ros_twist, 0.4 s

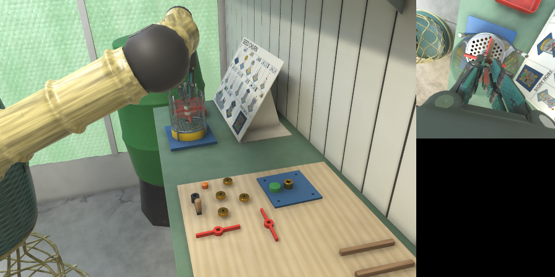R 702 130 169, 0 0 -100, 99 -10 0, 15. Base. Camera 445 -900 555, 26 84 -47, 94 -33 -6

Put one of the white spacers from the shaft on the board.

twist: {linear: {x: -0.003, y: -0.013, z: 0.185}, angular: {x: 0.00, y: 0.00, z: 0.00}}
gripper: {position: 0.000}
cmd_vel: {linear: {x: 0.000, y: 0.000}, angular: {z: 0.000}}
